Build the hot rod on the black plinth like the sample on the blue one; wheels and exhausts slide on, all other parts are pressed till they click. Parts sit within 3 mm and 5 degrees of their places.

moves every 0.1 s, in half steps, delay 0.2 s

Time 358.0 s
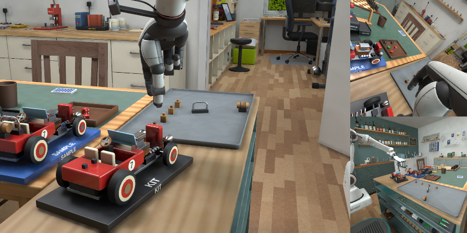C518 R487557477501600502469499595045t521520676i521612678m509562605r486557594l470556585e601461430

R537512601501458503500
R533510589501462503500
R528508576502468501500
R523506565502472501500
R522508563502474501500
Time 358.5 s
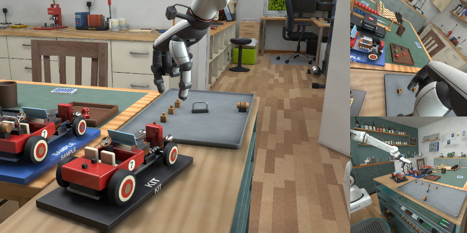C518 R496560501500600501436500577045t521520676i521612678m509562605r486557594l470556585e607460433

R523506561501474503500
R523506561499476502500
R523506561500476500500
R521510560500474500500
R522510563501470503500
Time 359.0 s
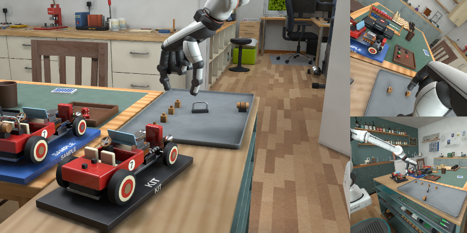C518 R503563519500600501417500556045t521520676i521612678m509562605r486557594l470556585e605462441

R525510566501470503500
R527510571500468500500
R531514584500462500500
R536518598500456500500
R538518604500454500500
